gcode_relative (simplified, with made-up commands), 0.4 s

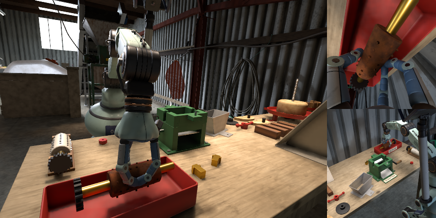R 686 -132 79, 19 -11 -97, 98 3 19, 36, tips 0 -53 146, 5 12 141, -4 12 140. Base. Camera 996 -246 314, -85 48 -22, 49 87 5

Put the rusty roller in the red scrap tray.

G91 G1 X0.2 Y0.3 Z-31.6 A-0.1 B0.2 C0.1 S21.7
